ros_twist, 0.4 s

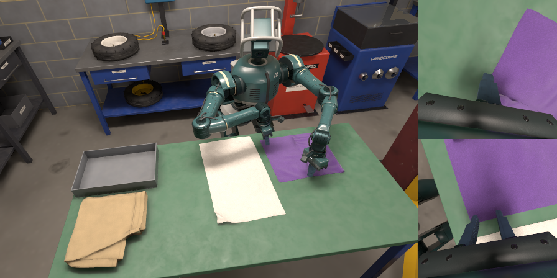R 321 -88 865, 5 18 -98, 97 -24 0, 36. L 596 -15 856, 11 -7 -99, -99 -1 -11, 0. Base. Camera 1147 -696 1823, -69 24 -69, 37 93 -5

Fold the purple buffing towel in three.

right_twist: {linear: {x: 0.000, y: 0.000, z: 0.000}, angular: {x: 0.00, y: 0.00, z: 0.00}}
right_gripper: {position: 0.036}
left_twist: {linear: {x: -0.004, y: -0.017, z: 0.040}, angular: {x: 0.00, y: 0.00, z: 0.00}}
left_gripper: {position: 0.000}
cmd_vel: {linear: {x: 0.000, y: 0.000}, angular: {z: 0.000}}
